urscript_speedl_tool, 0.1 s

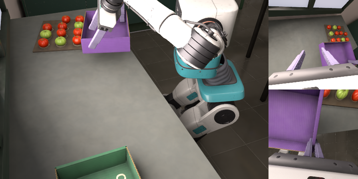R -63 564 1267, 0 100 0, -7 0 100, 9. L -154 449 857, -45 83 34, -7 -41 91, 75. Base. Camera 673, 0 63 77, 100 0 0

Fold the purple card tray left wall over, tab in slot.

speedl(in_tool([0.002, 0.002, 0.008, 0.00, 0.00, 0.00]), a=5) # right
rq_move(255) # right
speedl(in_tool([0.000, 0.000, 0.000, 0.00, 0.00, 0.00]), a=5) # left
rq_move(105) # left
set_base([0.009, 0.001, 0.59])
